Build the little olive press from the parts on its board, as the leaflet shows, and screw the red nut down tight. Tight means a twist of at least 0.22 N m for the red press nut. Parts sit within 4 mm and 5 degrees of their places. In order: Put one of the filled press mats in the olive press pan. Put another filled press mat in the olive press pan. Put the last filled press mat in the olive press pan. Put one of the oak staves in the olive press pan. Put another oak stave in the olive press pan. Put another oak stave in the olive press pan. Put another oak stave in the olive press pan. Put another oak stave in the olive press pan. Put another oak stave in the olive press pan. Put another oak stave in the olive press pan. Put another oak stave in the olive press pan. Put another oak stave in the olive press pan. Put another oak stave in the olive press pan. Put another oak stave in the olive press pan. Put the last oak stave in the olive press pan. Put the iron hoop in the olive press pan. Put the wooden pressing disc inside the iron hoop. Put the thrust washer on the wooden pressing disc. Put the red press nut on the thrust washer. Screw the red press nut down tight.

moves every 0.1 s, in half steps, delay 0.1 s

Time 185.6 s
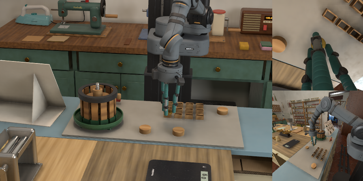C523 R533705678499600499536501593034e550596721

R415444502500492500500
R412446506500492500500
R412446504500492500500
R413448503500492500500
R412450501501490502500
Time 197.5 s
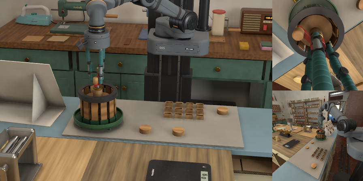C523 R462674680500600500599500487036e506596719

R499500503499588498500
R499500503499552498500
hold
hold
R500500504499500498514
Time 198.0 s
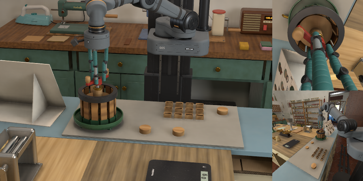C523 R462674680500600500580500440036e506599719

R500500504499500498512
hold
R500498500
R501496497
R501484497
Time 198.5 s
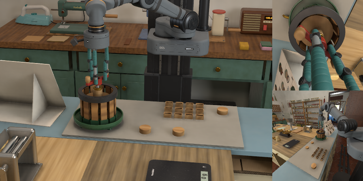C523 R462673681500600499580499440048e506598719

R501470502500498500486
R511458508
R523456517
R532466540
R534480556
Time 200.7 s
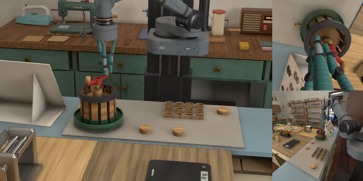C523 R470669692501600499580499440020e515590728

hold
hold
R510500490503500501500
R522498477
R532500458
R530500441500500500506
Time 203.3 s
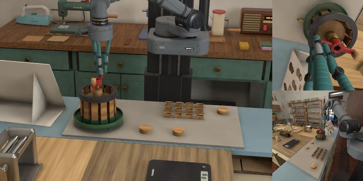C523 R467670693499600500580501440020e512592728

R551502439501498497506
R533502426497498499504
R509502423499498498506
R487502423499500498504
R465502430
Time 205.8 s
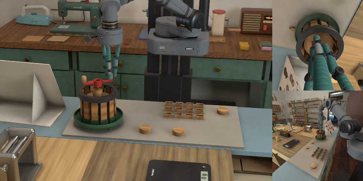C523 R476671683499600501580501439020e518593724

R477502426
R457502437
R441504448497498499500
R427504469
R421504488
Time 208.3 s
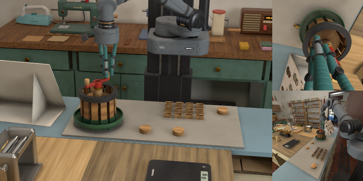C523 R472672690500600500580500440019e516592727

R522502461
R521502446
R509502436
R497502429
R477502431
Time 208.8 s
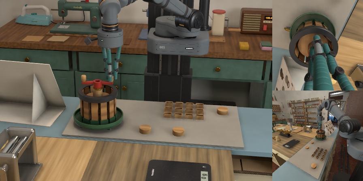C523 R476672679500600501580501440020e517594720

R461502439
R445504452
R436504468
R430504487
R428504504
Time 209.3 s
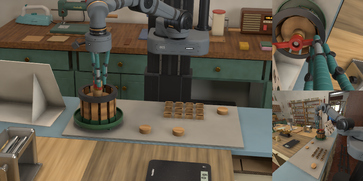C523 R464672666501600501580500440020e503601710

R435504523
R445504533
R461504537
R474504532
R486502521
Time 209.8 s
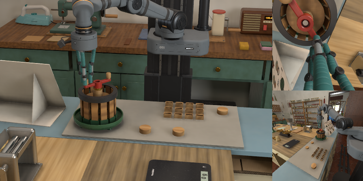C523 R451672672500600499580499440020e493602712

R494502510
hold
hold
R495502507
R495502512
R492502515
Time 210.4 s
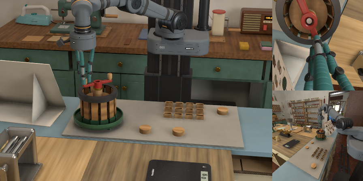C523 R450672673500600500580500440019e492602713

R493502517
R493502517
R493502517
R495502516
R496502518
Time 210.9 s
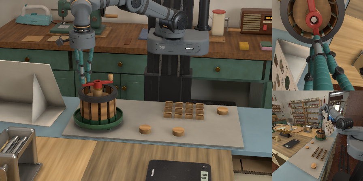C523 R449672676500600500580500440020e492601715

R498502517
R497502515e501506506
R497502515
R498502517
R499502519
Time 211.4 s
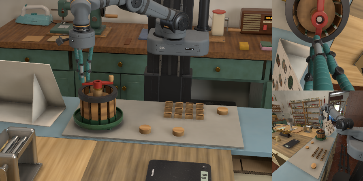C523 R448672679500600499580500440019e493601716

R500502521
R501498502500500500500
R499500498502500499500
hold
hold
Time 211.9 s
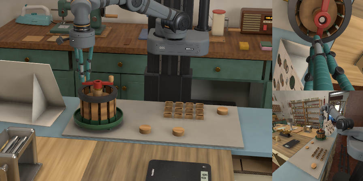C523 R448672680500600500580500440019e493601717

hold
hold
R498502501
R498502508503500501500
R498502517
hold
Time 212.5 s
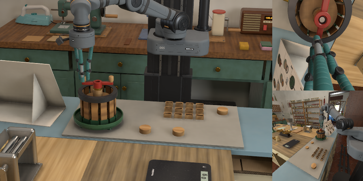C523 R448672680500600500580500440019e493601717

R498502517
hold
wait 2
R496502509502500499517
R497500504
R497488504
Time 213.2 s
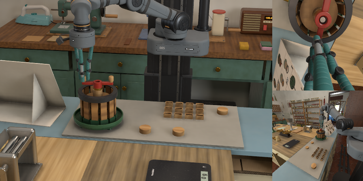C523 R448672680500600499580500440019e494601718

R498474501504500498500
R505454504
R510442515
R527442538
R543450559
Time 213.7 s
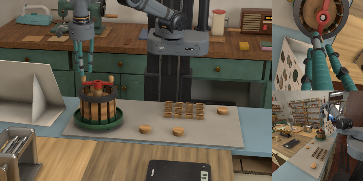C523 R448665681501600501580500440036e493596718

R550462569
R549476567
R542488557
R531492545
R520496530
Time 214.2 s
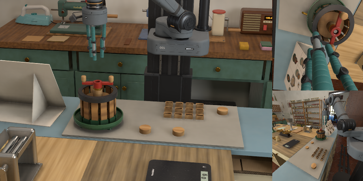C523 R460654699500600500580500440036e509583731

R514498518
R506500508
hold
hold
hold
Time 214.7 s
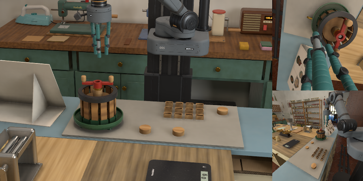C523 R464653703501600501580500440036e512581734

hold
hold
hold
hold
hold
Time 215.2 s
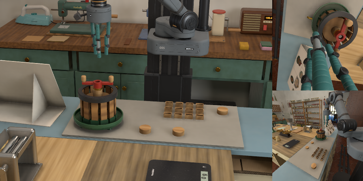C523 R464654703501600501580500440036e512581733

hold
hold
hold
hold
hold
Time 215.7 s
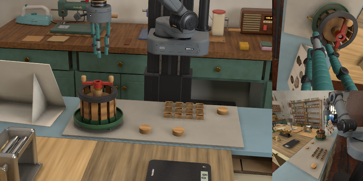C523 R464654703501600501580500440036e512581733

done
